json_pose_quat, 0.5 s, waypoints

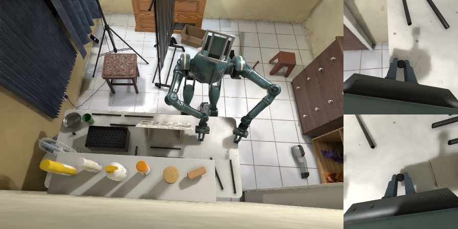R 572 -50 31, 64 -1 -77, -2 -100 0, 18. L 580 242 30, 61 -18 -77, -28 -96 1, 18. Base. Camera 1012 -305 1582, -39 0 -92, -3 100 2
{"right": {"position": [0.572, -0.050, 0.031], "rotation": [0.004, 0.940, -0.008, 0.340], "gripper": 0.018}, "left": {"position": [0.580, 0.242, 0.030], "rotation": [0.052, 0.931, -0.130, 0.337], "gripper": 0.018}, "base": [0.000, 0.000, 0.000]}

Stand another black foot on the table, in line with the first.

{"right": {"position": [0.572, -0.051, 0.021], "gripper": 0.000}, "left": {"position": [0.577, 0.243, 0.021], "gripper": 0.000}}
